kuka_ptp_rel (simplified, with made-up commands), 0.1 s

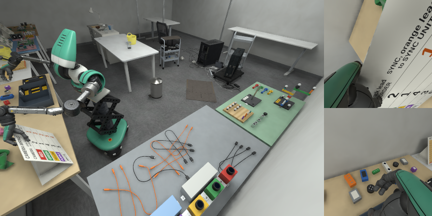R joints -31 75 74 124 63 -92 88, 438 -474 1108, 45 21 -87, 42 -91 0, 36, tips 15 22 124, 24 73 125, 6 72 125, -10 40 66, -22 39 60. L joints 91 27 -63 69 46 -105 4, 625 246 993, -30 55 -78, -89 14 44, 1, tips 6 -33 123, 20 -49 125, 4 -50 123, -12 -49 123, -27 -49 109. Torso joints 213. Base. Camera 562 1220 1748, -62 -40 -68, -56 83 2

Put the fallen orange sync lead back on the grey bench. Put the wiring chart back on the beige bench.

R: GRIP(36.0)
L: GRIP(3.1)
L: SET_thumb({thumb_x -0.1, thumb_y 1.1, thumb_z 0.0})
L: SET_little({little_x 0.2, little_y -1.0, little_z -0.8})
